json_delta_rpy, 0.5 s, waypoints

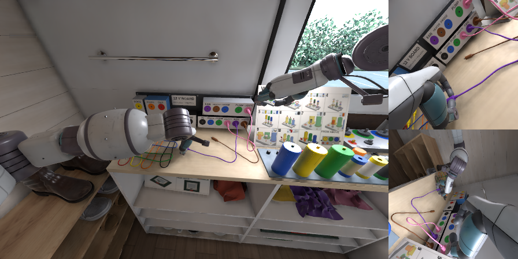R 707 -279 253, 64 -6 -77, 8 100 -1, 13, tips 24 35 134, 26 82 135, 8 54 93. L 710 43 20, 7 19 -98, -97 24 -2, 0, tips 24 -45 132, 27 -73 135, 9 -56 78. Base. Head 0 35. Camera 263 0 454, 81 0 -58, 0 -100 0

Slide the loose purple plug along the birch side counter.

{"right": {"position": {"x": 0.2, "y": 0.0, "z": -0.1}, "rotation": {"roll": -0.1, "pitch": 0.0, "yaw": 0.0}, "thumb": {"thumb_x": 0.2, "thumb_y": -0.9, "thumb_z": -0.6}, "index": {"index_x": -0.7, "index_y": -0.1, "index_z": 0.4}, "middle": {"middle_x": 0.0, "middle_y": 0.0, "middle_z": -0.1}}, "left": {"position": {"x": -6.4, "y": 8.7, "z": -12.8}, "rotation": {"roll": 0.6, "pitch": 0.6, "yaw": 0.8}, "thumb": {"thumb_x": 1.2, "thumb_y": -5.6, "thumb_z": -1.8}, "index": {"index_x": 2.0, "index_y": 8.4, "index_z": -4.9}, "middle": {"middle_x": 0.0, "middle_y": 0.1, "middle_z": 0.2}}, "base": {"forward": -0.1, "left": 0.0, "turn_left": 0.0}}
